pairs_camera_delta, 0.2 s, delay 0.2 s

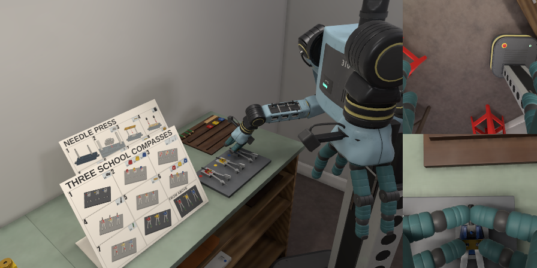R 135 60 1421, -33 59 74, 67 -41 62, 0, tips 19 -6 109, 19 7 108, -19 16 110, -19 -12 110. L 225 94 503, 5 86 51, -17 -49 85, 112, tips 19 66 131, 19 -66 131, -19 -66 131, -19 66 131. Base. Camera 814, -5 -86 -51

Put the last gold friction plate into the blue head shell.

R: position x=+0 y=+1 z=+0 grip=+17 thumb thumb_x=+0 thumb_y=-10 thumb_z=+0 index index_x=+0 index_y=+11 index_z=+1 middle middle_x=+0 middle_y=+1 middle_z=-1 ring ring_x=+0 ring_y=-5 ring_z=-1 | L: position x=+0 y=+0 z=+0 rotation rx=+0.0 ry=+0.0 rz=+0.0 | base forward=+0 left=+0 turn_left=+0.0
